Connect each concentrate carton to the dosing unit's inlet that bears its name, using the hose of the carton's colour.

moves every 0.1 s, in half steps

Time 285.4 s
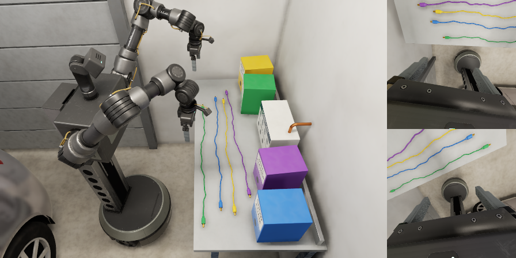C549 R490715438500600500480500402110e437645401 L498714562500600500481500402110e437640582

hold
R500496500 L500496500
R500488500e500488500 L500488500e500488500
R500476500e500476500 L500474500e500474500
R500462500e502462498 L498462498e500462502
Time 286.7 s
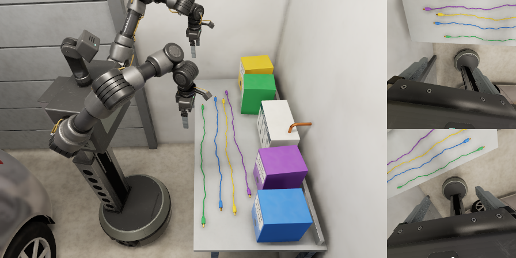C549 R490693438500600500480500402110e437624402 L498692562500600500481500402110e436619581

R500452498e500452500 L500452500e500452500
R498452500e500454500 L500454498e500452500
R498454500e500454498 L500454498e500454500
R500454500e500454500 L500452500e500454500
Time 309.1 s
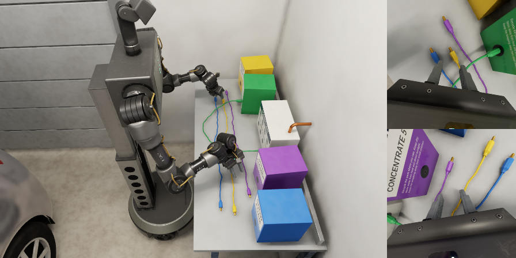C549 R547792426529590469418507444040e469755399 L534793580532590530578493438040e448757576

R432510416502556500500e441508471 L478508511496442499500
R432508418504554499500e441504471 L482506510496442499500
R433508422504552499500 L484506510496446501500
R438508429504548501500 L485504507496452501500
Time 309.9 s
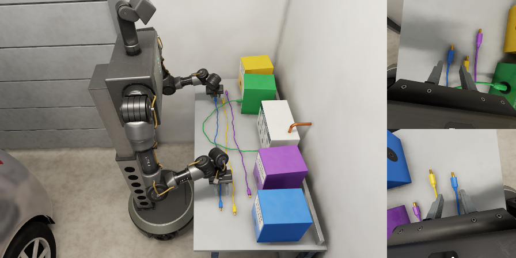C549 R525795401508592462400509499040e450756391 L528795583510592539599491494040e451758572

L498500500500494500500
hold
R500500500
hold
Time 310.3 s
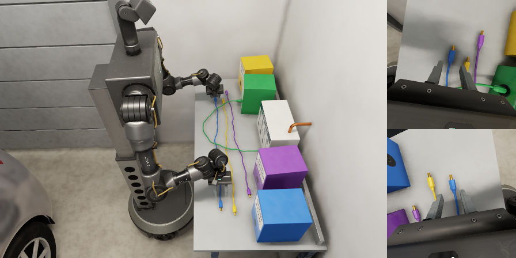C549 R524795399507592461400509503040e449756391 L528796583508592539600492498040e451758572

R499508496496500503500 L501508504502502502500
R498524490492500510500 L502524512508502509500
R499540484488500513500 L502540520511502512500
R502550479490502512500 L503550524509500513500
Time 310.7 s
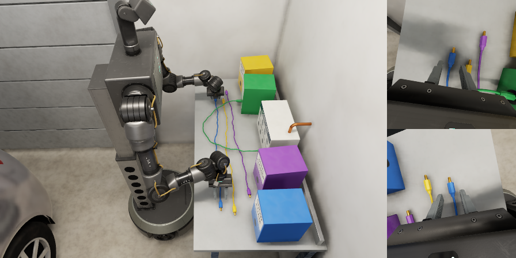C549 R524801397501590456400503503040e452755389 L528801586504590544600497497040e454756576

R502548479494500509500 L503548524506500509500
R498538482497500505500 L502538518
R498522488 L498524513
R496510493
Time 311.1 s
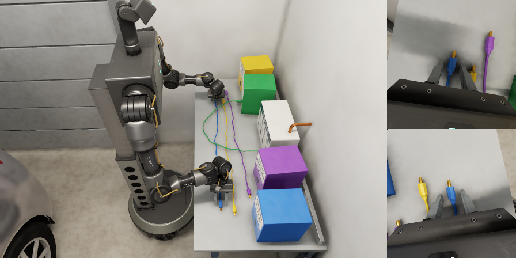C549 R524807394498589454400500503040e454754388 L528808589501589545600500497040e456754582

R500504498
L500500500
hold
R500498500500500500460 L500500500500500500460
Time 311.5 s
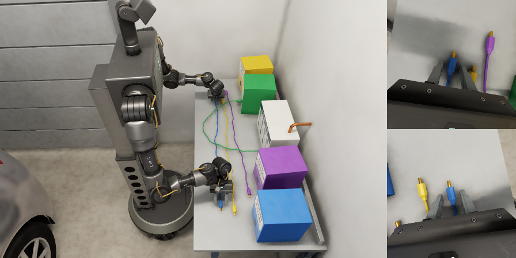C549 R524808394499589455400500503040e454754388 L528808589501589545600500497040e456754583

hold
R498500500
hold
hold
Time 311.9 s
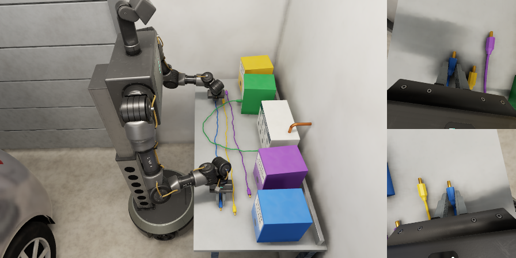C549 R524808394499589455400500503017e454754388 L528808589501589545600500497017e456754583

hold
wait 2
R502488502499494496500 L502484491500506500500
R507476505500486492500 L506464478500514500500
R511462504500476490500 L513446456500524500500
